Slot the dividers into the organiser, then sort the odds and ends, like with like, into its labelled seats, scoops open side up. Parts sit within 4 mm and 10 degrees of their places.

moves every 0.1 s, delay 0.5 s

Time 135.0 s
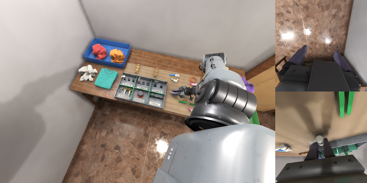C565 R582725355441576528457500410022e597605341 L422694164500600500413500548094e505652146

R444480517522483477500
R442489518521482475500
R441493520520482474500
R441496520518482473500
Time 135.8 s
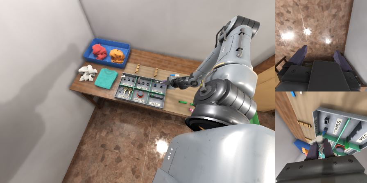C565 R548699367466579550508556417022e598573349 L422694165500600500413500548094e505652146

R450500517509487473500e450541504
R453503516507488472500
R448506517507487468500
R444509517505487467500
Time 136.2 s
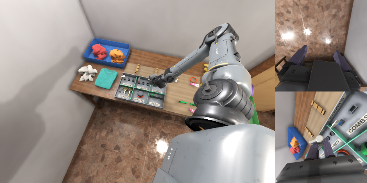C565 R522699376485577562554559440022e586587352 L422694165500600500413500548094e505652146

R444514515503488469500
R456522512502491476500e431522473
R474532507501495486500e453517475
R490535503500497493500e472514480
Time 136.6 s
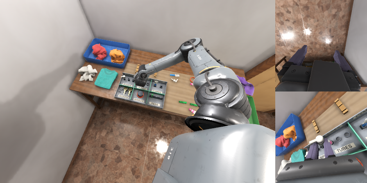C565 R499699384504570571586534462022e560605352 L422694165500600500413500548094e505652146

R498529501
R501519501
R502509500500500501500
hold
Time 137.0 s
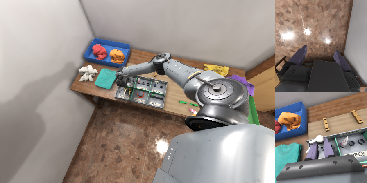C565 R479708389519564575597502474022e531616341 L421694165499600500413500548094e505652146

hold
hold
hold
hold
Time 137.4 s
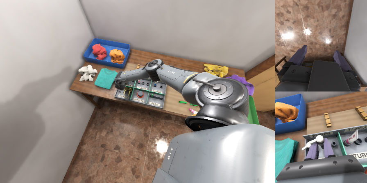C565 R478716390519563575597500476022e526619337 L422694165500600500413500548094e505652146

R501501500
hold
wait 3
R500501500500500499500
R500504500
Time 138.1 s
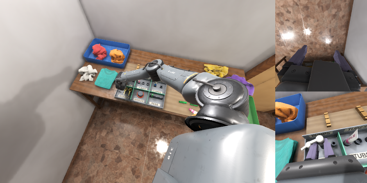C565 R479717390519563575597500476022e527619337 L422694165500600500413500548094e505652146

R499506500
R500505500
hold
hold
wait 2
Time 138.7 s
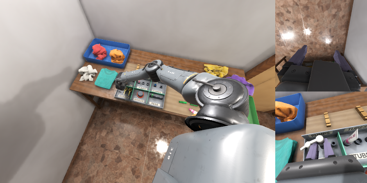C565 R479718390519563575597499476022e525620336 L422694165500600500413500548094e505652146

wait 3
R500504500
R500508500
R500510500
R500510500
R500509500
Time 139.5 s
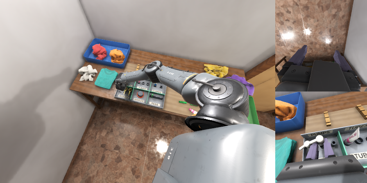C565 R479719390519563575597499476022e525620336 L422694165500600500413500548094e505652146

R500506500500500500510
R500503499500500500507
hold
hold
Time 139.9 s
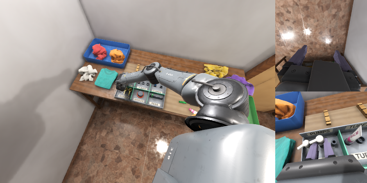C565 R479722390519563575597499476022e523622333 L422694165500600500413500548094e505652146

hold
hold
hold
hold
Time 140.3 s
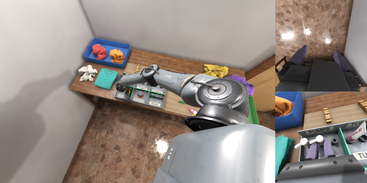C565 R479724390519563575597499476022e522623331 L422694165500600500413500548094e505652146

R497495490
R495487481
R495472481
R497458487
R499447495
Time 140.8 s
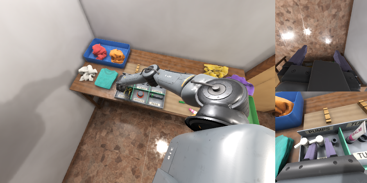C565 R479724390519563575597499476029e522623331 L422694165500600500413500548094e505652146

R500444500
R500451502
R500463502e509508497
R500481501e506509495
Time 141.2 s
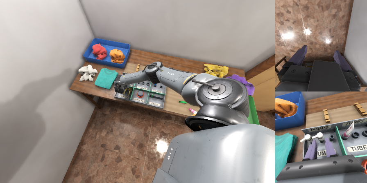C565 R477713382519563575597500476029e528620337 L422694165500600500413500548094e505652146

R501495500e501505497
hold
hold
B500499499
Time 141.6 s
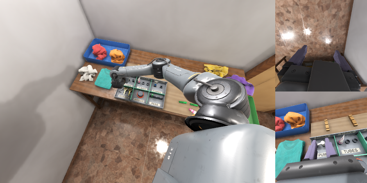C565 R477691382518564575597500476029e535620340 L422694165500600500413500548094e505652146

B503498492
B508495480
B513491465
B518488452
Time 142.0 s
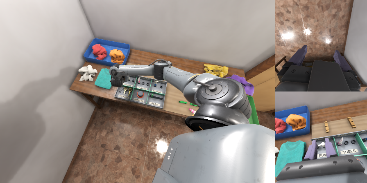C565 R477690382519563575597499476029e535621339 L422694165500600500413500548094e505652146

B521485442
B524483434
B526482430
B526481428
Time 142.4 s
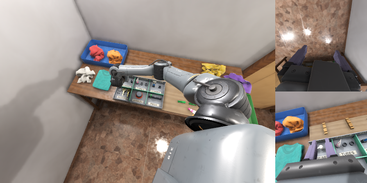C565 R485688387522563574596499471029e541619341 L420692172499600500415500552094e503650150

B525482430
B523483435
B520485443
B517488453
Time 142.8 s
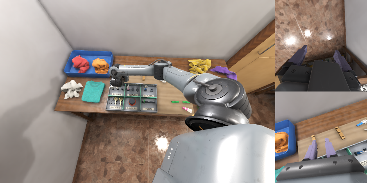C565 R486686388523563574595499470029e541617342 L418690174500600500415500553094e500648151

B513492466
B508495480
hold
hold
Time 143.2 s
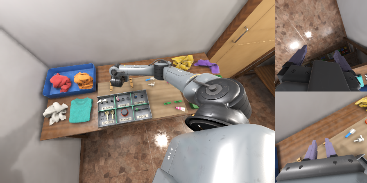C565 R482683388522563574596500472029e538614342 L418687172500600500414500552094e501645150

hold
hold
hold
hold
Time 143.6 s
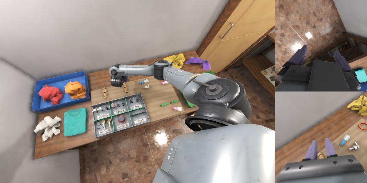C565 R480690387519563575597499476029e537621343 L424694169500600500413500549094e507652150

hold
R508499502498499499540
R518499504496497498540e523503503
R531505506490493495540e540501509
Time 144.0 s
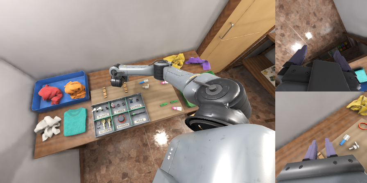C565 R479690386519563575597499476029e537621343 L424694169500600500412500548094e508652150

R542513507485490493540e550491515
R550517510483487492540e556478520
R555519511481485492528e556468520
R557521510481484493500
R557521510481483494500
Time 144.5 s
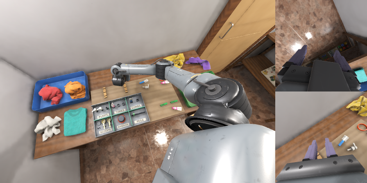C565 R485690387518567572598496479032e547622345 L424694169500600500413500548094e508652150

R557521510481483495500
R557521510481483496500
R557521510482482498500
R556521509482481499500
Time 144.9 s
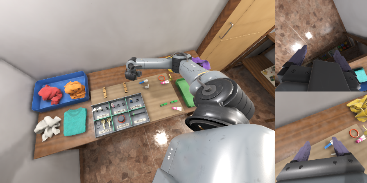C565 R507698392514582556598481503082e570609353 L424694169500600500412500548094e508652150

R555521509483481500500
R551521508483481501500
R544520506485483502500
R534519504487485502500
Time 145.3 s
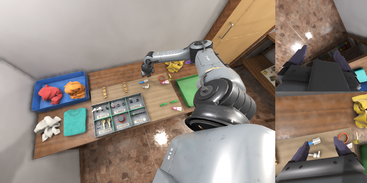C565 R532707396509594534592479534082e586596355 L424694169500600500412500548094e508652150

R521518502492490501500
R510516501496495501500
R503509500
hold
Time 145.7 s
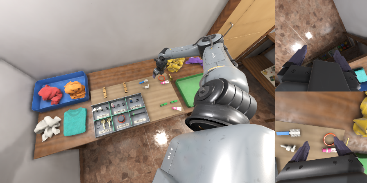C565 R556717400503599510578491562082e589594354 L424694169500600500412500548094e508652150

R500500500
hold
hold
hold
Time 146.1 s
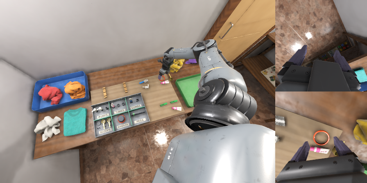C565 R565724401500600500569500572082e585600353 L424694168500600500412500548094e508652150

hold
hold
hold
R499507499
R499514499
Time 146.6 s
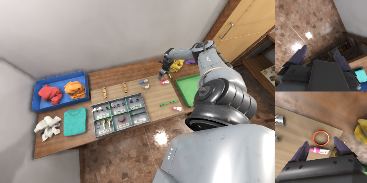C565 R565724401500600500569500572082e586600353 L424694169500600500412500548094e508652150

R499517499
R500516501
R500512501
R500508500
hold
R500501500
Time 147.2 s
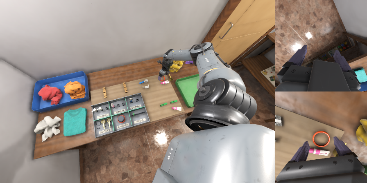C565 R564728401500600500569500572082e583605352 L424694168500600500412500548094e508652150

R500500500500500500478
hold
hold
hold
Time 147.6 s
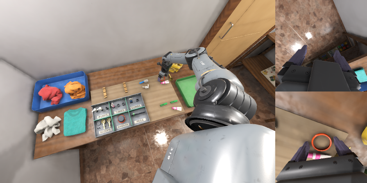C565 R564733401500600500569500572082e580609351 L424694168500600500412500548094e508652150

hold
hold
hold
hold
R500500500500500500495
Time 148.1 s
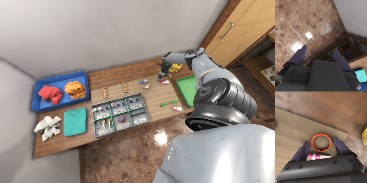C565 R564733401500600500569500572068e580609351 L424694168500600500412500548094e508652150

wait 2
R500489500500500500504
R499476500
R500463500
R495455495
R484454483500501500500
R472459470
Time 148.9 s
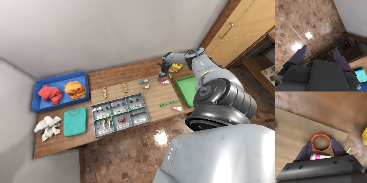C565 R564731401500600500569500572064e581607352 L424694168500600500412500548094e508652150

R464471460499501500500
R459481454
R457489452499501500500
R456492453
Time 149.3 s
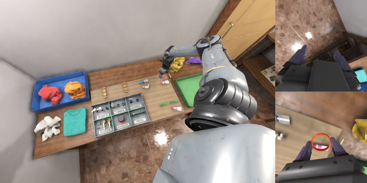C565 R561713398500600501570499572064e591589355 L424694169500600500412500548094e508652150

R456495453500501500500
R456497453
R455498452499501500500
R456499452499502500500
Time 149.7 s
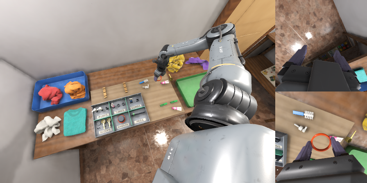C565 R544703379500600500571500571064e593582356 L424694168500600500412500548094e508652150

R456499453
R457500453500501500500
R456501453500501500500e459533494
R456503453500501500500e450523496
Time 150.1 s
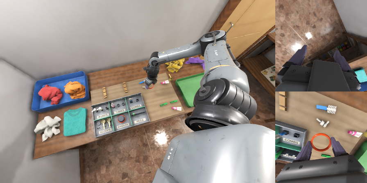C565 R524701358500600500572500570064e587593356 L424694168500600500412500548094e508652150

R456503453500501500500e443513498
R457504453500501500500e439506496
R457505453499501500500e436502492
R457508453499501500500e434498488
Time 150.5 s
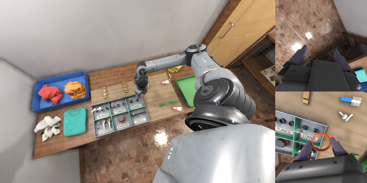C565 R505701336500600500573500568064e572608353 L424694168500600500412500548094e508652150

R458512455500501500500e438502481
R463518460500501500500e451511473
R475527471
R488533485
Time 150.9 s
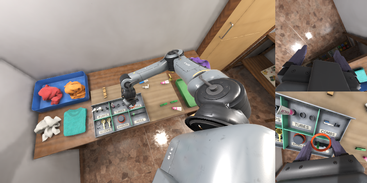C565 R485703315500600500574500567064e545612351 L424694168500600500412500548094e508652150

R496529495
R499522499
R500512500
hold
